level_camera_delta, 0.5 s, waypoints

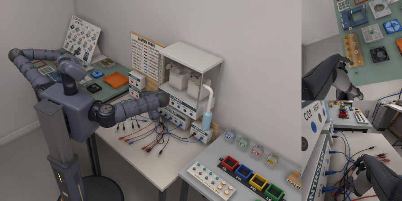R 82 1260 1416, 38 89 26, 31 14 -94, 9, tips 17 30 107, 18 64 107, 7 43 73, -10 40 63, -22 40 56. L -542 1075 1657, 51 85 -10, 75 -50 -44, 72, tips 15 12 123, 16 -106 124, 6 -44 74, -10 -40 66, -21 -39 60. Base. Camera 2133, 1 61 79, 100 -1 0

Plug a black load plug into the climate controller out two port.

R495500427495579501499t499500499i499501500m500500501r500500502l500500503 L500501500499499499499t500500500i500500500m500500500r500500499l499500501 B500500500
